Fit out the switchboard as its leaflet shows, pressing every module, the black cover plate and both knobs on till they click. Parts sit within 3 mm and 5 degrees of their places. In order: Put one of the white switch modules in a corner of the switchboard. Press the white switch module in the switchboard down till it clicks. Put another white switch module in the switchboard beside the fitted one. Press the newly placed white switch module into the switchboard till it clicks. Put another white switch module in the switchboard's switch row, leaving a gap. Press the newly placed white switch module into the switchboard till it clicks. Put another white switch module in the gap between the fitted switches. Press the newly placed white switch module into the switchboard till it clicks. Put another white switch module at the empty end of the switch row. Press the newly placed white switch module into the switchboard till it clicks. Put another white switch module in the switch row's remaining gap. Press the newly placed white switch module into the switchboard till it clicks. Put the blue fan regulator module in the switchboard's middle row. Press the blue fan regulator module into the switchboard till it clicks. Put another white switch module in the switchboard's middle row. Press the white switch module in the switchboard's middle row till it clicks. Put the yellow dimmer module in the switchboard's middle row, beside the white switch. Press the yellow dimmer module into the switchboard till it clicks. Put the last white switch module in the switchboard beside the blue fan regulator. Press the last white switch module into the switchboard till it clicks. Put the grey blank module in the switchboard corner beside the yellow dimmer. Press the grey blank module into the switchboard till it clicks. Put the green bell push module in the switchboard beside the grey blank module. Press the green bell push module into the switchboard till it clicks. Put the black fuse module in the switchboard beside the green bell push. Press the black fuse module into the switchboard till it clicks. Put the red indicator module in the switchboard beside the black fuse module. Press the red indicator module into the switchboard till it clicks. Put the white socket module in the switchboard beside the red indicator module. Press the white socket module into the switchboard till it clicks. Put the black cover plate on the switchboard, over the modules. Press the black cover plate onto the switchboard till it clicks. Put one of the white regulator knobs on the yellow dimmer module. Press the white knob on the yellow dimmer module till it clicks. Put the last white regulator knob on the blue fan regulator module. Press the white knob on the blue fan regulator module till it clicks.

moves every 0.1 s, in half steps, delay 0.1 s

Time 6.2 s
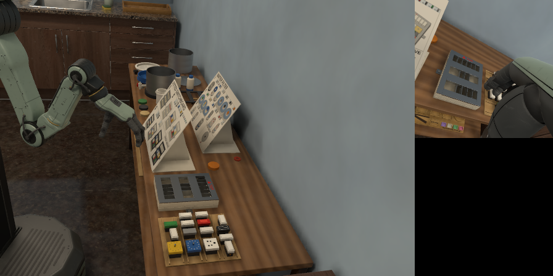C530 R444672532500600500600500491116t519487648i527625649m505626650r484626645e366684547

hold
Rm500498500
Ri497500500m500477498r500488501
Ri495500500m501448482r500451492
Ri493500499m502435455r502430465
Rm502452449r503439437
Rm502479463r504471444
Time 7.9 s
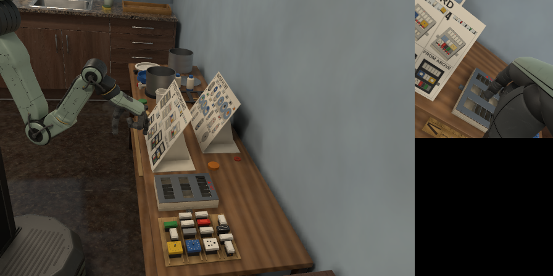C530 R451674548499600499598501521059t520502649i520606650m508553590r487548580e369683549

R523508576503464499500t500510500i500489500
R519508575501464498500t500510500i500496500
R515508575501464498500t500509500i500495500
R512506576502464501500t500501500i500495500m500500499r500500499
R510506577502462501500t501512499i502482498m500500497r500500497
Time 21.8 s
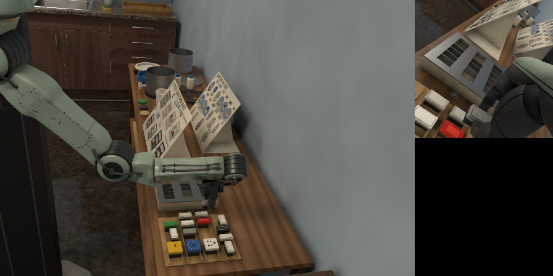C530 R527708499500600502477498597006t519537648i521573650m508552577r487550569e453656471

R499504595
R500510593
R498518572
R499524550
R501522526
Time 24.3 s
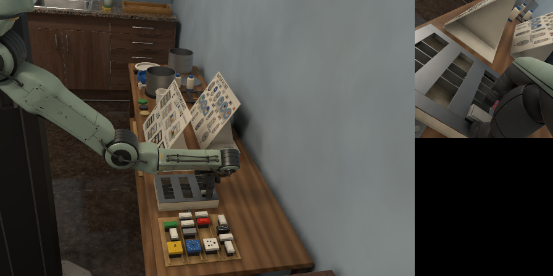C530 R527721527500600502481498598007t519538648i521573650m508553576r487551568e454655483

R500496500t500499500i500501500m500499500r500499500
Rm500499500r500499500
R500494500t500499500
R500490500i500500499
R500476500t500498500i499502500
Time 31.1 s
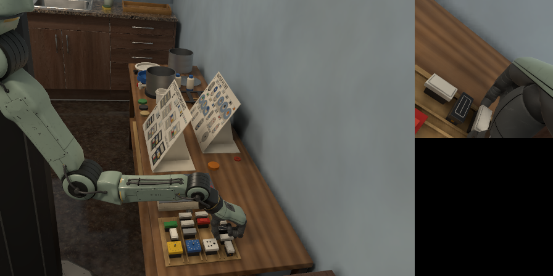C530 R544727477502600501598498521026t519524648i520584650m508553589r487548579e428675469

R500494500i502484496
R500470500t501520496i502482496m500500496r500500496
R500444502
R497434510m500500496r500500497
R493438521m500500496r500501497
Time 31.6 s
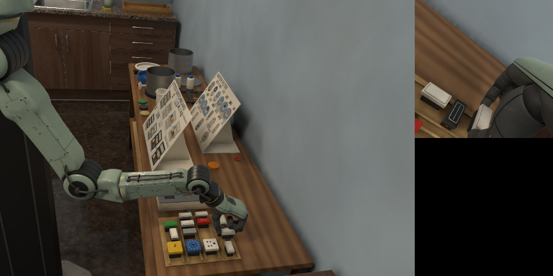C530 R544719477503600501598497521024t519526648i520584650m508553582r487548573e429675469

R486450543
R479462566m500500497r500501497
R473476581t502519496m500501497r500501497
R470486591
R469494593
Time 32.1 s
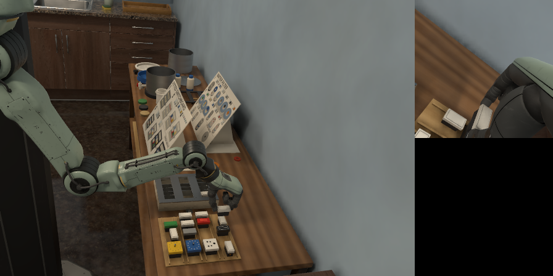C530 R539708493503600500598497521024t519526648i520584650m508554577r487550569e427676475

R469498593500498500500m500500499r500502499
R469502593
R469502593
R469504593
R470512589502498500500
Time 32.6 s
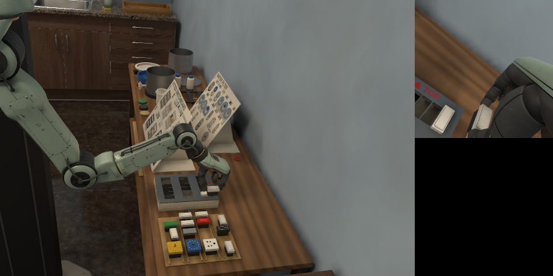C530 R530708519503600500598497522024t519526648i520584650m508554576r487552568e422678484

R477522569
R483526548
R491524525
R497518508
hold
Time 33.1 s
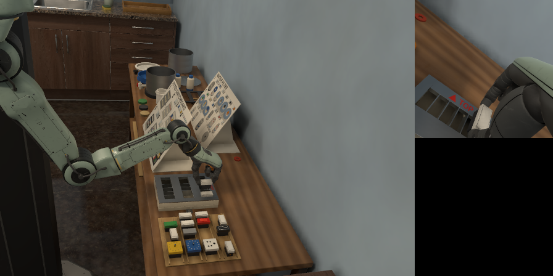C530 R525713533502600500597498522024t519526648i520584650m508554576r487552568e419678489

R500502500
hold
hold
R502500498500502500500
R504502499500504500500
R502506498500504500500
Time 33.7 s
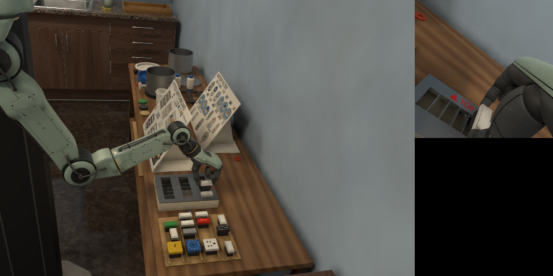C530 R526714533502600501598498521024t519526648i520584650m508554576r487552568e419678489

R500512500
R500520500
R500524500
R500524500
R500522500
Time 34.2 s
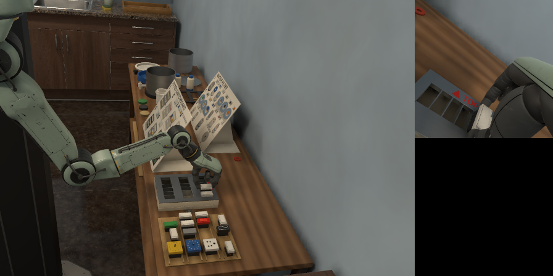C530 R526719533502600501598498520024t519526648i520584650m508554576r487552568e418678489

R498514500
hold
hold
hold
R500502498t501514497i502486497
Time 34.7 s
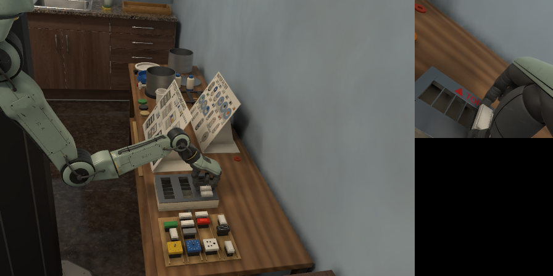C530 R526721534502600501598498520024t519526648i520584650m508554576r487552568e418679489

R500500498t501505499i501495499
R500498498t500499500i500501500
R500496500
R500496500t500499500
R500492500i500501500
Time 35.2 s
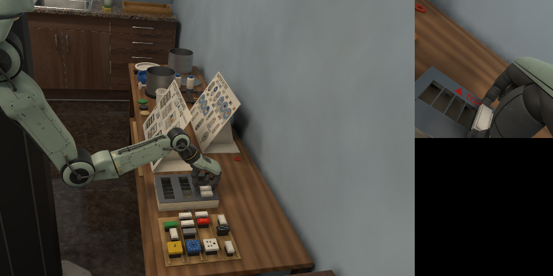C530 R526721533502600501598498520027t520524649i520586650m508554576r487552568e418679489

R500476500t500497500i500503500
R496462497t500495500i500507500m500499504r500498503
R470470486500500502500m500499507r500499506
R447490477499500506500t500498500i500503500m500500507r500499506
R454504480m499500507r500499507
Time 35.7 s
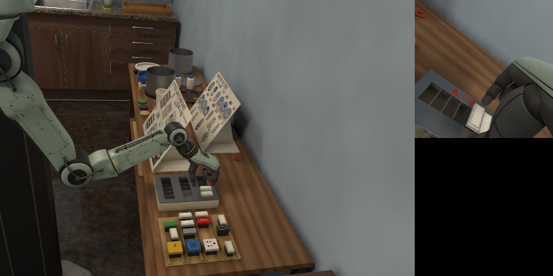C530 R522715531502600501598498520035t520519648i520592650m508553581r487550572e417679488

R475510489t500501500m499500507r500499506
R490520497r500498505
R500524500
R500524500
R496528499m500500501
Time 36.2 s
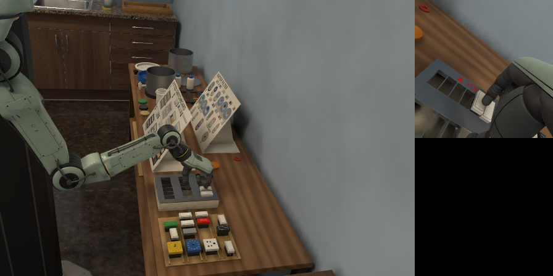C530 R517717529501600501598498520033t520520648i520591650m508553589r487548579e411682485

R496528499
Ri500502500
Ri500503501
Ri500504501
R496514499t500502500i500501501
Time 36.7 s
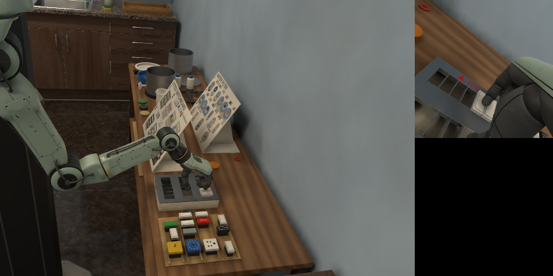C530 R517719529502600501598498520032t520520648i519590649m508552589r487548579e410682485

R498496500t500505500i500497500
R500476498t500508500i501492500
R510468489t500510500i501489500
R517474476t500502500i500498500
R535482452t500508499i500493499m500500498r500500498
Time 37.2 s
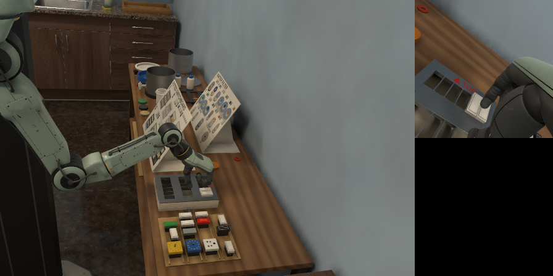C530 R518714528500600500598500520020t520529649i520583650m508552589r487548579e412682485

R551488432500498500500t499500500i500499500m500500501r500500501
R557496425500498498500t500503500i500497500m500500501r500500501
R557500425i500499500m500500501r500500501
R555504425t501509498i501491498m500500497r500501498
R552508426500500498500t500501500i500499500m500501500r500501500
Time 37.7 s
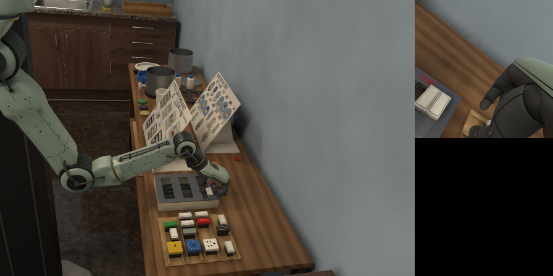C530 R532712509501600501598499521016t520532648i521580650m508552589r487548580e421679481

R543520437t500504499i500497499m500500499r500500499
R532526454498498498500t499496501i499504501m500500502r500499501
R517524476t500502500i500498500m500500501
R507518491t501509498i501491498m500500497r500500497
Rt500498501i500502501m500500501r500500501
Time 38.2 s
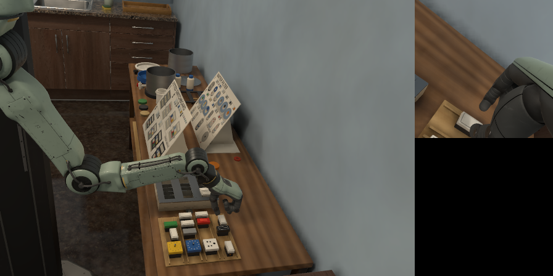C530 R541718496501600501597499523011t520535648i521578649m508552589r487548579e427676476

Ri499504501r500500501
R500500500500500498500
hold
hold
R498512502500502500500
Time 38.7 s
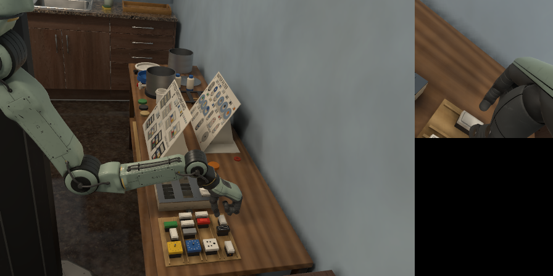C530 R541719496502600501597497523014t519533649i520579650m508552590r487548580e427676476

R498524502
R500526502
R500524500
R500520500
R500516500
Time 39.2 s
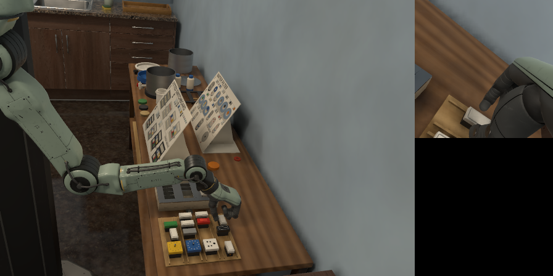C530 R541725496502600501598498522015t519532649i520579650m508552590r487548580e426676476

hold
hold
hold
R498500500
Rt500504500i500499500
Rt500507500i501496500
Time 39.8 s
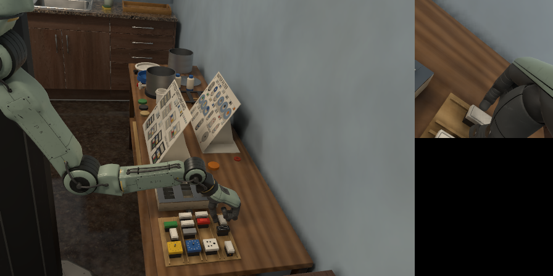C530 R541726496502600501598498522015t519532649i520579650m508552590r487548580e426677476

hold
Rt500506500i500496500
Rt500503499
Rt501510497i501491497m500500497r500500498
Rt502516494i503484494m500499496r500500496
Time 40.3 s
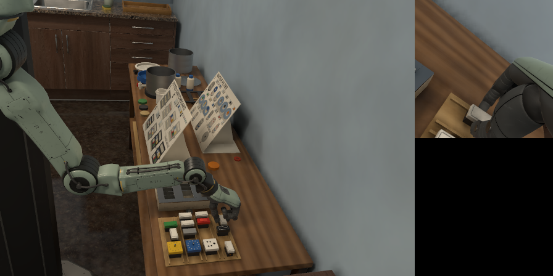C530 R541726496502600501598498522007t519538649i521577650m508552590r487548580e426677476

Rt502519494i503482494
R500494500m500500496r500500496
R500468500m500500496r500500497
R500442500500498500500m500500496r500500497
R497438506500484500500i503482494m500500496r500501497
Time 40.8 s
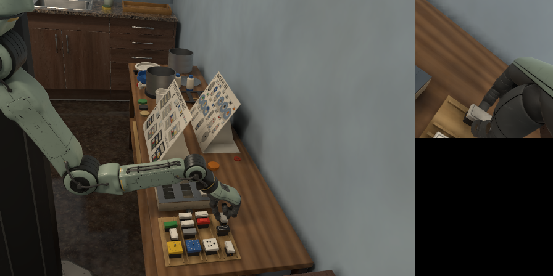C530 R541721496503600501598497522005t520540648i521575650m508552583r487548574e426676476

R496450512500470500500
R493462521500464500500m500500496r500501497
R490472531500464502500
R485480536500464502500m500500497r500501497
R484484540502462502500
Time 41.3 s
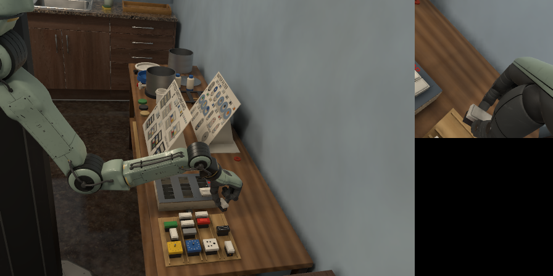C530 R539710502503600501587497549005t519540648i521575650m508552578r487549570e430674476

R484488542502462502500m500501498r500501498
R484494542502464500500
R484496542500464500500
R482496544500464502500
R482498544502464502500
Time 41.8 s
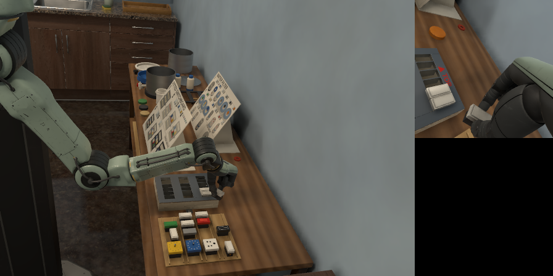C530 R534708514502600501565498576006t519540648i521575650m508553576r487551567e434672477

R484500542502464500500
R484500542500462500500
R482500542500462502500
R484500542502464502500
R484502542502464500500
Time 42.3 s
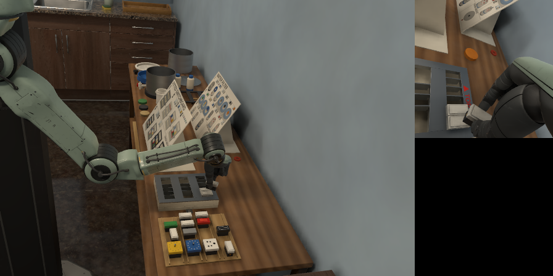C530 R530708525501600502537498593006t519540648i521575650m508553576r487551567e440668481

R484502542500464500500
R482502542500464500500
R482506542500464500500
R484510542500464502500
R485514536500466502500
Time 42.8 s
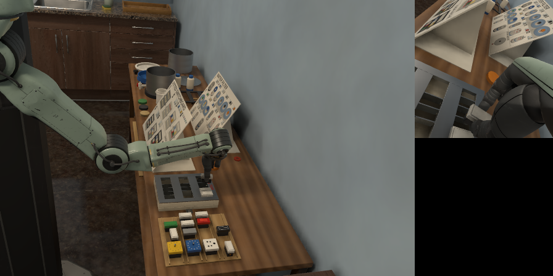C530 R525709538500600502499498600006t519540648i521575650m508553576r487551567e446662486

R488518531502470500500
R494518517502478500500
R497514508500488500500
hold
hold
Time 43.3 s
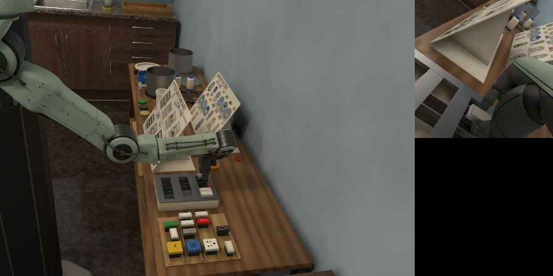C530 R523714544499600502478498597006t519540648i521575650m508553576r487551567e452655491

R500500498
hold
hold
hold
R502498498500504500500
R504500499500506500500
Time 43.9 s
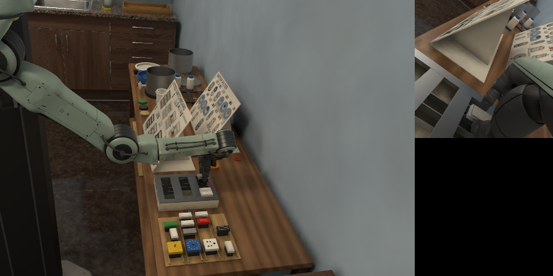C530 R523714543499600502478497598006t519540648i521575650m508553576r487551567e452655491

R502506498500504500500
R500512498500502500500
R498518498
R498524500
R500528500
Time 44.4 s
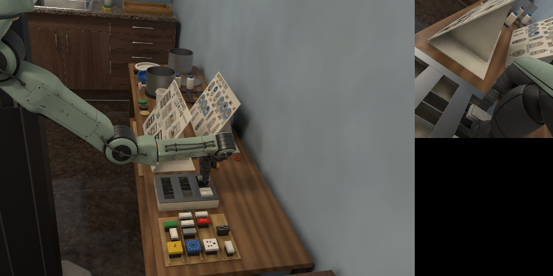C530 R523716543499600502481497598006t519540648i521575650m508553576r487551567e451655491

R500526500
R500516500
R500508500
hold
hold
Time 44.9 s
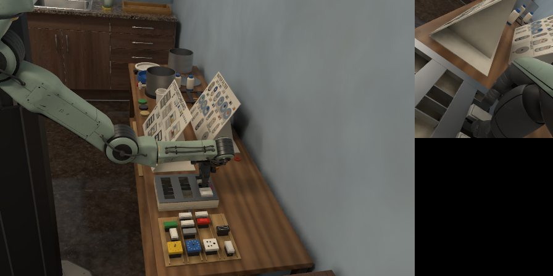C530 R523721543499600503481497598006t519540648i521575650m508553576r487551567e452655491

R498502500t502509498i501491498
R498500500t500501500i500499500
R500498500t500499500i500501500
R500498500
R500498500t500499500i500501500
R500492500
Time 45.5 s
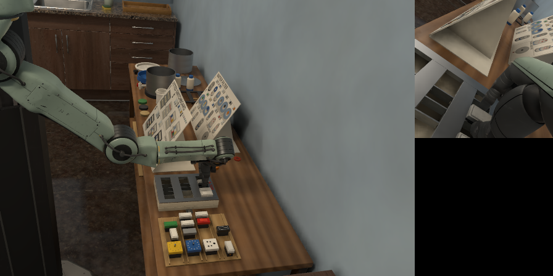C530 R523720543499600502481497598009t519538649i521577650m508553576r487551567e452655491

R500476500t500495500i499505500m500500501r500500501
R501464496498500500500t501490500i499509500m500499506r500498506
R507472475488500498500t500487500i498512500m500500507r500499506
R514490455480500497500t500487500i499512500m500501508r500499507
R511502461486500498500m500500507r500499507
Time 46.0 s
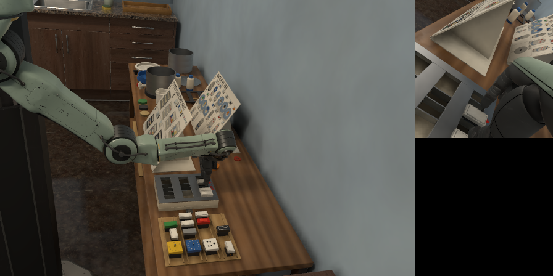C530 R525714539501600497481503598025t519527649i520588650m508553582r487549573e452655491

R505510480i500503500m500500506
R501516492
R500520498i500499500m500500502
R500526498r500500501
R500530498
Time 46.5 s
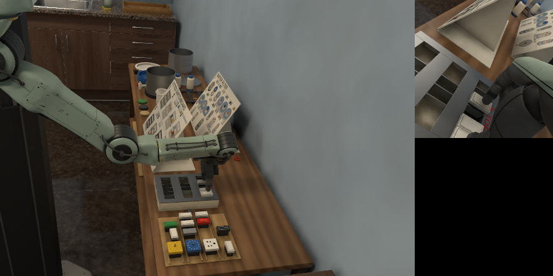C530 R526716535501600494481506598033t519521649i519593650m508553589r487548579e453654490

R500526498
hold
hold
R499500496494504499500t501501500
R497482492494510499500t500506499i500495500m500500499r500500499
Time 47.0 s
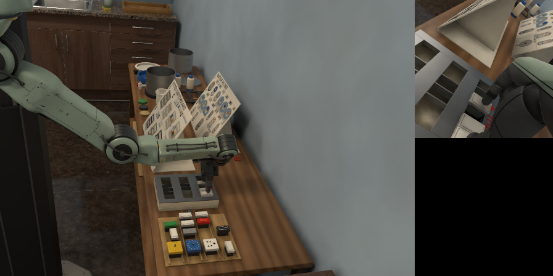C530 R526718535501600495481506598033t519520649i520592650m508552589r487548580e453654490

R494476485498520500500t501513498i501488498m500500496r500500497
R487478476500530500500t501519497i502481497r500500496
R482484469502536500500t500496501i500503501m500500502r500500501
R482490467502538500500m500500503
R484496468502538500500
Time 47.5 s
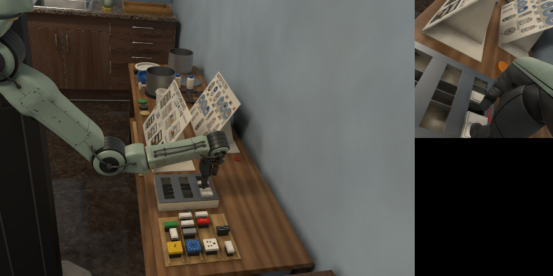C530 R523712529499600494507506600018t520531648i520582649m508552588r487548578e444663486

R484498466502536500500i499504500m500500501
R482498465502536498500
R482498465502536498500
R480500465502536500500
R482500467502538498500
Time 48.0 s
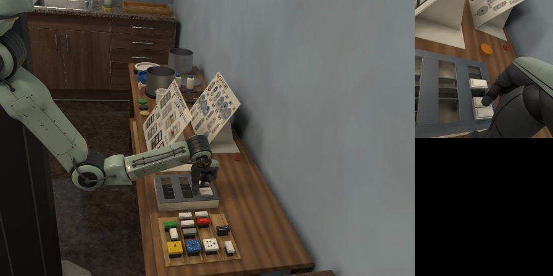C530 R518712520498600497541504591031t519522649i519590650m508552589r487548580e430674480

R482502465502538498500
R482502465502536498500
R482502467500536498500
R482502467500536498500
R482504467500536498500
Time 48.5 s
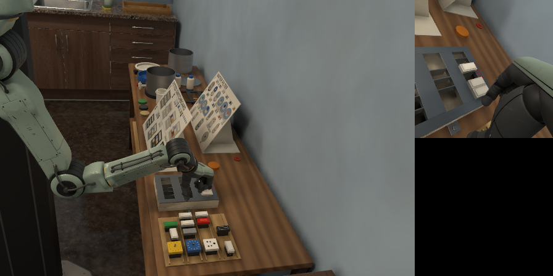C530 R513712511499600499571501570031t519522649i519590650m508552589r487548580e416681476

R482506465500536498500
R482508467500536498500
R482512469500536498500
R484516472500536498500
R485520474500536498500
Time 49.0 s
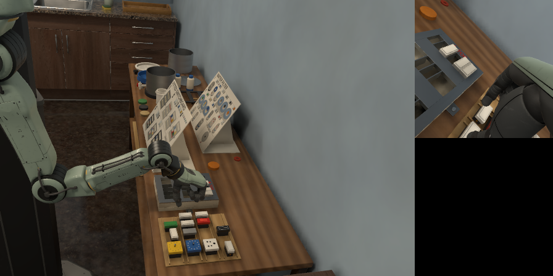C530 R508714502501600501591499541031t519522649i519590650m508552589r487548580e403685474

R490522483500528498500
R495518493500520498500
R498510498
R500504500
hold
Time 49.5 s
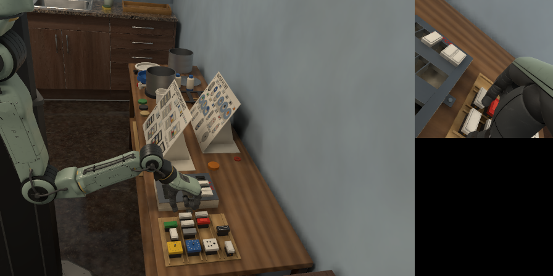C530 R507719498502600501597497523031t519522649i519590650m508552589r487548580e395687474

hold
R500512500498502500500
R500524498498504500500
R500526498
R500520500
R500518500
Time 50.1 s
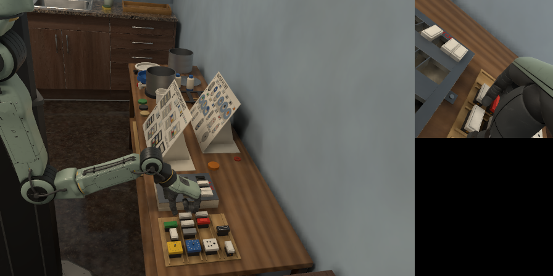C530 R507723498502600500598498521031t519522649i519590650m508552589r487548580e394687474

R500514500
R500512500
R500512500
hold
R498506500
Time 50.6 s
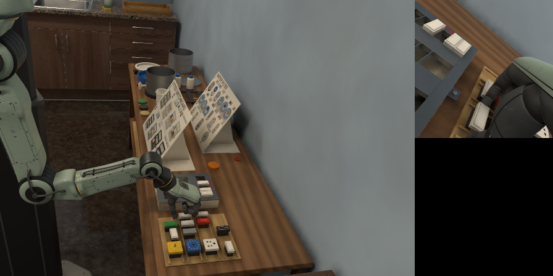C530 R507726498503600500598497521030t519522649i519589650m508552589r487548580e393687474

Ri500502500
hold
hold
Rt500503500
Rt500506499i500501500
hold
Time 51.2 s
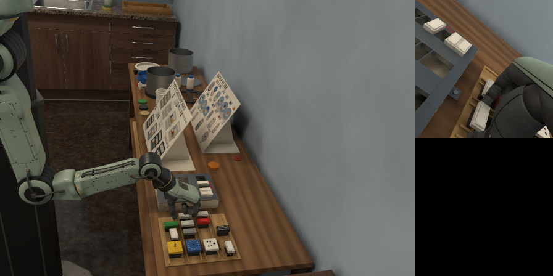C530 R507727498503600500598497521029t520523649i519590650m508552589r487548580e393687474

Rt500505500
hold
Rt500503500
Rt500501500i500499500
Rt500508498i501491499m500500498r500501498
Rt501514497i502484498m500499496r500500496
Rt501518496i502481497
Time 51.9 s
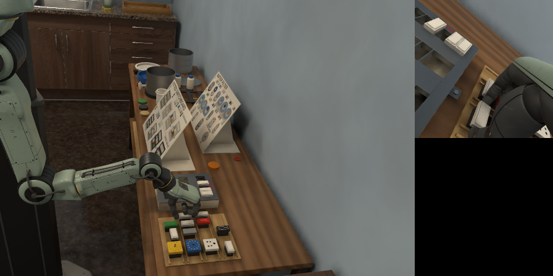C530 R507727498503600500598497521023t520529648i520589650m508552588r487549579e393687474

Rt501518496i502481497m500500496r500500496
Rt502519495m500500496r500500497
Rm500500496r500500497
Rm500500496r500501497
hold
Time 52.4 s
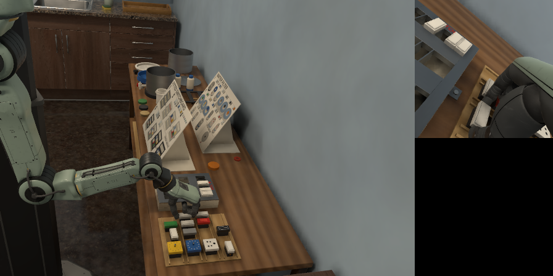C530 R507727498503600500598497521021t520530648i519588650m508552582r487548573e393687474

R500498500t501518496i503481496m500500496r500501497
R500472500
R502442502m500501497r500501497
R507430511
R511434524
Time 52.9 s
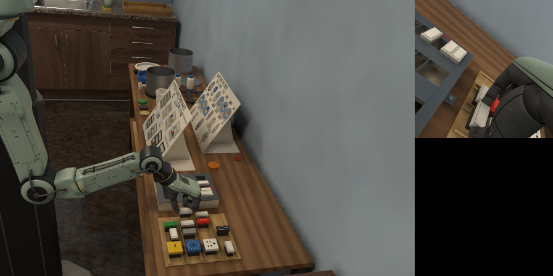C530 R507721498503600500598497521021t519530649i520588650m508552577r487550569e395687474

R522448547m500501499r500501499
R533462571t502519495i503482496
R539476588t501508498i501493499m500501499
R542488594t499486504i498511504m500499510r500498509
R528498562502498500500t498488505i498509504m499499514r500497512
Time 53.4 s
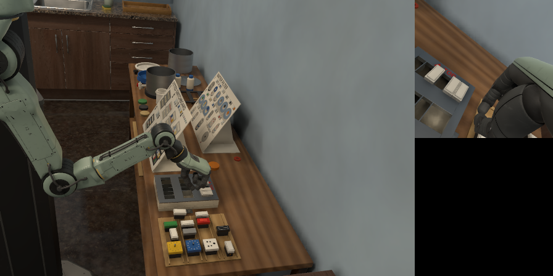C530 R515708516502600500598498521000t521550644i523568646m508554576r487551568e407684480

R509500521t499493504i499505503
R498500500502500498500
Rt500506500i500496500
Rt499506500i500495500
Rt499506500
